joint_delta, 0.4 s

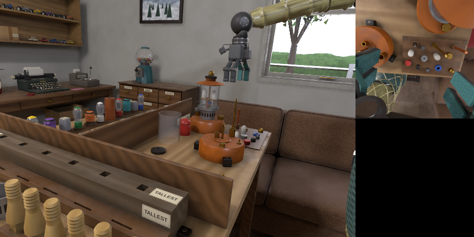R joints 151 35 36 108 -45 -73 39, 663 -211 258, -3 1 -100, 4 -100 -1, 112. Torso joints 507. Camera 170 701 358, 64 -72 -27, -73 -68 5

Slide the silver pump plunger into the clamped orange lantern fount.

R504459461487517544479500
